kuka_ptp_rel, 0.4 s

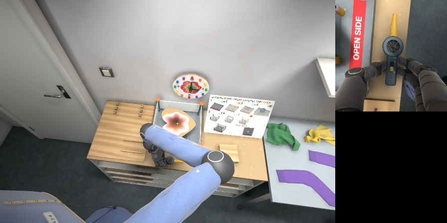R joints 86 24 -119 107 -73 -21 -33, 662 -140 49, 11 -22 -97, -89 -46 0, 23, tips 0 -22 176, 15 24 178, -15 24 178. Torso joints 857. Base. Camera 335 -392 1312, 44 28 -85, 53 -85 0

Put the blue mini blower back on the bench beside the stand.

PTP_REL {A1 -1.28, A2 -0.43, A3 -0.23, A4 -1.15, A5 1.01, A6 -1.01, A7 -0.57}
GRIP(8.6)
SET_base({forward 0.0, left 0.1, turn_left 0.06})
